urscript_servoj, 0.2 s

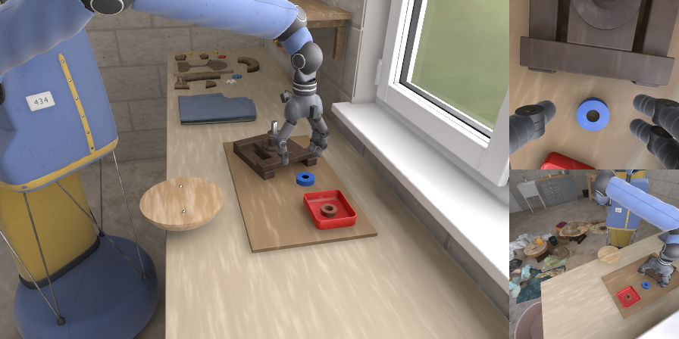R joints 119 -11 -119 71 -65 38 108, 803 266 850, -1 0 -100, 43 90 0, 85, tips 0 -55 177, 15 53 178, -15 53 178. Torso joints 457. Base. Camera 1194 -609 1362, -45 73 -51, 85 52 -1
servoj([2.0727, -0.1956, -2.0856, 1.2317, -1.1408, 0.6686, 1.8877])
rq_move(113)
set_thumb([0.000, -0.055, 0.177])
set_index([0.015, 0.053, 0.178])
set_middle([-0.015, 0.053, 0.178])
set_torso([0.457])
set_base([0.000, 0.000, 0.0000])

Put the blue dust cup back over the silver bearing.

servoj([2.0445, -0.1950, -2.1154, 1.1939, -1.1314, 0.6571, 1.8519])
rq_move(111)
set_base([0.000, 0.000, -0.0002])
